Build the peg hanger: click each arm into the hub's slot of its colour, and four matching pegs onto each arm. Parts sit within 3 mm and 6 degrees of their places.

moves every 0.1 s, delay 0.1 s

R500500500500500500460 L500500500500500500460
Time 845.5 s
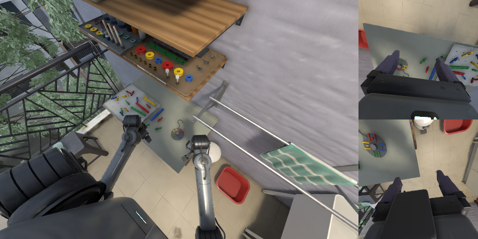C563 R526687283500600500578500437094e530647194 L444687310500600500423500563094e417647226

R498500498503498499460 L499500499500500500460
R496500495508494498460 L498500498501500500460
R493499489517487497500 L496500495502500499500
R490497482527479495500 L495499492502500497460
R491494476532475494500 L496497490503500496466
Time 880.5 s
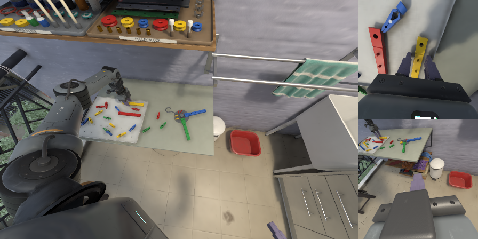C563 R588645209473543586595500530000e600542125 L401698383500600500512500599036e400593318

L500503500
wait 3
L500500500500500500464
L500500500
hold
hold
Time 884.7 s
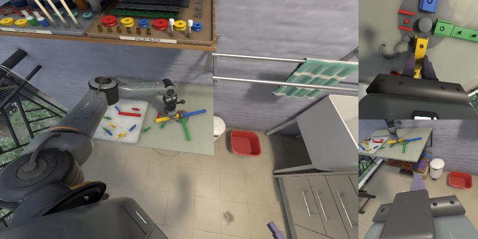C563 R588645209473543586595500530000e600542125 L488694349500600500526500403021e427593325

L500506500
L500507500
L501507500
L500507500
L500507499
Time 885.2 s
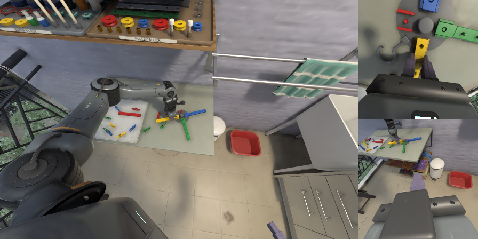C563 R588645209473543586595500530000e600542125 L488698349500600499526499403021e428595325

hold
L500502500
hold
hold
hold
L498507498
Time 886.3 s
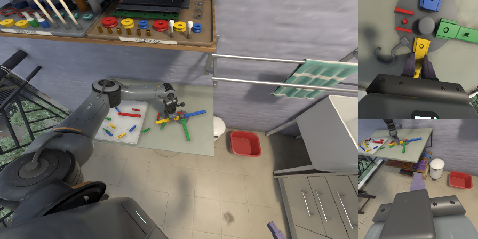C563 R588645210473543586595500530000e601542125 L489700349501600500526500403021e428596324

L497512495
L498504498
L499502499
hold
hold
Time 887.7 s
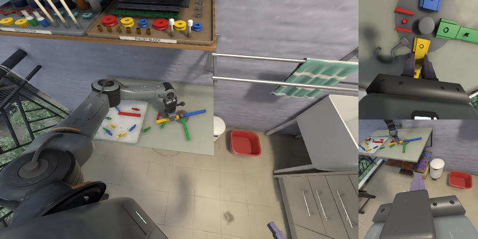C563 R588645209473543586595500530000e600541125 L488700349501600500526500403025e428596325

hold
hold
hold
L500494500500500501500
L499485500
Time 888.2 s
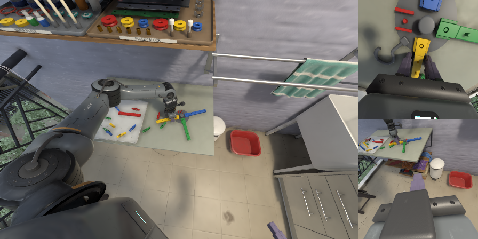C563 R588645209473543586595500530000e600542125 L489698349500600500526500403036e428595325

L487473502500501500500
L470464503500504500500
L450467506500506500500
L437476507499507500500
L430484507499508500500
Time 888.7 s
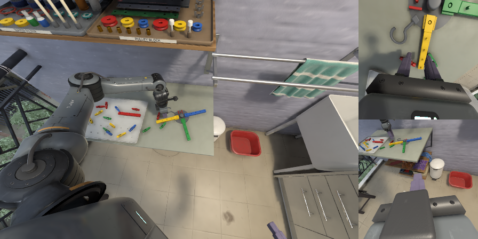C563 R588645209473543586595500530000e600542125 L469683352500600500518500402036e408585323

L428490507500509500500
L427495507500509500500
L427498507500509500500
L428501508500509500500
L428505508500509501500
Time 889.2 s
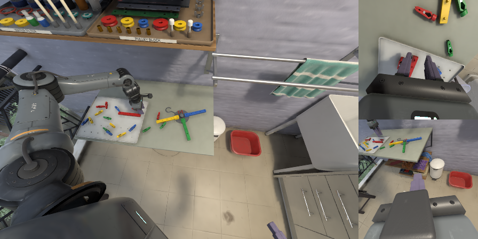C563 R588645209472543586595500530000e600541125 L429680356500600500501500400036e382575311

L433509508500508501500
L441512506500507500500
L456515505500506500500
L470516504500504500500
L484514502500502500500
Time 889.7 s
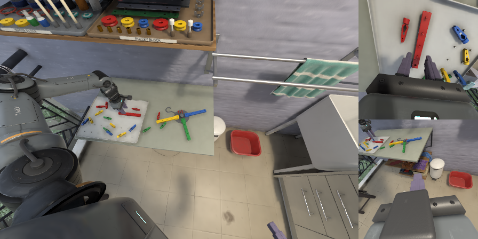C563 R588645209473543586595500530000e600542125 L399688359500600500488500401036e376573305

L494510501
L499505500
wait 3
L500500500
hold
hold
L500508500
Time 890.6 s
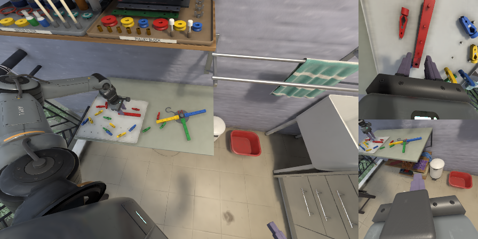C563 R588645209473543586595500530000e600542125 L399690359500600500488500401036e376573306

L500515500
L501518499
L501518500
L500513500
L499507500
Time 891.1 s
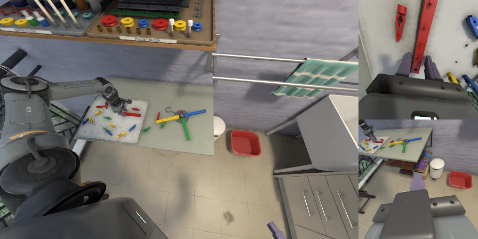C563 R588645209473543586595500530000e600542125 L399698359500600500488500401036e379578308

hold
L500501500
hold
hold
L500500500500501500464
hold
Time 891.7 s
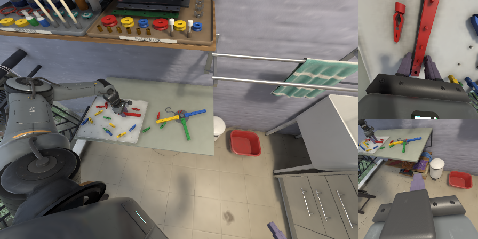C563 R588645209473543586595500530000e600542125 L399699359500600500488500401036e380578308

hold
hold
hold
hold
L500498500
L500491500
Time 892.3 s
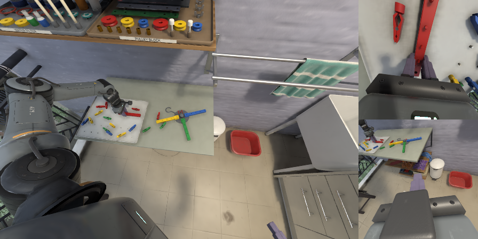C563 R588645209473543586595500530000e600542125 L399699359500600500487500401021e379578308

L504481501500498500500
L520471502500489500500
L539466503500479500500
L556471505500470500500
L567479506500464500500
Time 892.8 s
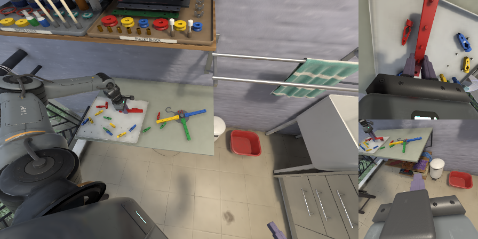C563 R588645209473543586595500530000e600542125 L410686360500600501510501400021e379575309

L573486506500461500500e532510524
L574490505500461499500e539513526
L574493506500460499500e543514524
L573498505499460500500
L574500506500460500500
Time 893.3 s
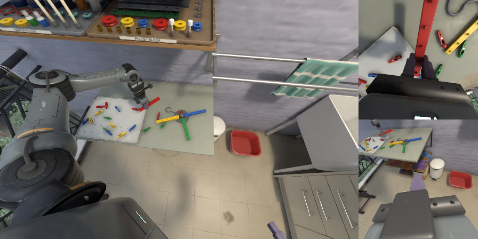C563 R588645209473543586595500530000e600541125 L450679363500600500574500433021e402582322

L574503506500460500500
L573507505500460500500
L571510505500461500500
L562514505501467500500
L550517504501473500500
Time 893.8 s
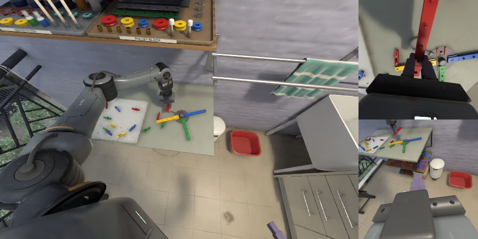C563 R588645209473543586595500530000e600541125 L493684366500600500600500506021e437592326

L533518503500481500500
L519517502500489500500
L508514501
L501510500501499500500
hold
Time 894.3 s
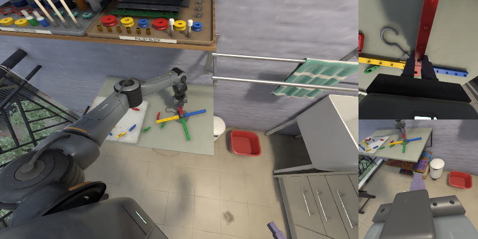C563 R588645209473543586595500530000e600541125 L503692367500600500597500526021e452596323

hold
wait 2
L500500500
hold
hold
L499501505499500499500
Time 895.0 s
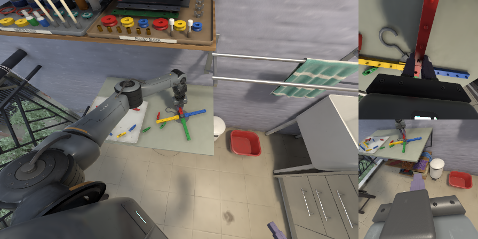C563 R588645209473543586595500530000e600541125 L503692367500600500597500526021e451596323

L498502510
L498502511500500499500
L498502510
L498504507
L500506503
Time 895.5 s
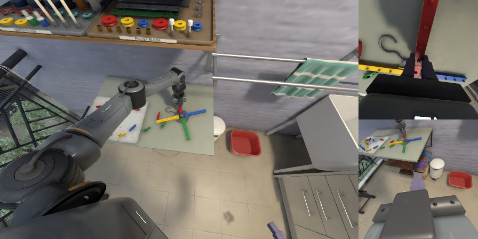C563 R588645209473543586595500530000e600541125 L502694372501600499597499526021e456596322

L500507501
L499507500
L500507500
L500507500
L500507500
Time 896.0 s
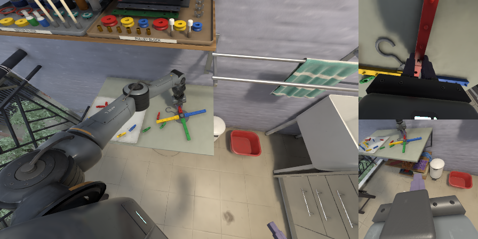C563 R588645209473543586595500530000e600541125 L502697372501600500597499526021e460598321

L500507500
hold
hold
L500500501
hold
